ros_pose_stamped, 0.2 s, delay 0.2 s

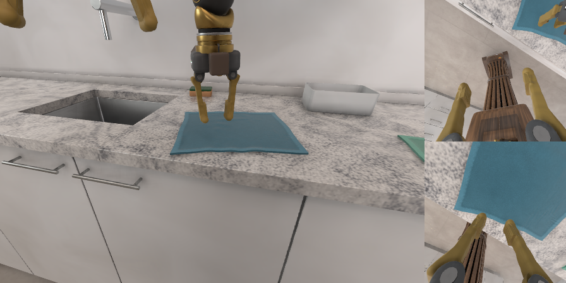R 503 -260 1066, -1 -4 -100, -35 -94 4, 36. L 426 -60 1226, 0 0 -100, 0 -100 0, 100. Camera 169 -48 1207, 76 -46 -47, -52 -86 1
right_pose: {position: {x: 0.5028, y: -0.2604, z: 1.0657}, orientation: {x: 0.984, y: -0.178, z: -0.004, w: 0.020}}
right_gripper: {position: 0.0358}
left_pose: {position: {x: 0.4258, y: -0.0599, z: 1.2257}, orientation: {x: -1.000, y: 0.000, z: 0.001, w: 0.002}}
left_gripper: {position: 0.1000}

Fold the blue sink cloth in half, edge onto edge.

right_pose: {position: {x: 0.5272, y: -0.1826, z: 1.0780}, orientation: {x: 0.961, y: -0.276, z: -0.006, w: 0.032}}
left_pose: {position: {x: 0.4261, y: -0.0589, z: 1.2256}, orientation: {x: -1.000, y: 0.000, z: 0.000, w: 0.001}}
